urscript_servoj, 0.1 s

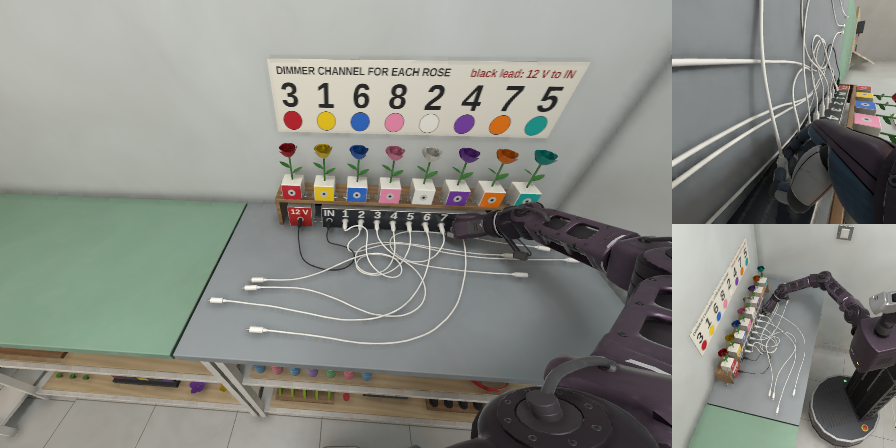R joints 38 84 -63 68 -36 31 43, 468 -559 26, 58 -44 -69, 43 88 -20, 3, tips 15 28 90, 15 48 92, 5 38 53, -8 36 47, -18 35 43. Torso joints 635. Base. Camera 126 -36 542, 67 -29 -68, -39 -92 0
servoj([0.6645, 1.4587, -1.1034, 1.1848, -0.6339, 0.5483, 0.7429])
rq_move(246)
set_thumb([0.015, 0.028, 0.090])
set_index([0.015, 0.048, 0.092])
set_middle([0.005, 0.038, 0.053])
set_ring([-0.008, 0.036, 0.047])
set_little([-0.018, 0.035, 0.043])
set_torso([0.635])
set_base([0.000, 0.000, 0.0000])

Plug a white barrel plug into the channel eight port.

servoj([0.6640, 1.4589, -1.1025, 1.1821, -0.6319, 0.5488, 0.7413])
rq_move(255)
set_thumb([0.015, 0.039, 0.085])
set_index([0.017, 0.038, 0.086])
set_ring([-0.009, 0.036, 0.047])
set_little([-0.018, 0.034, 0.043])
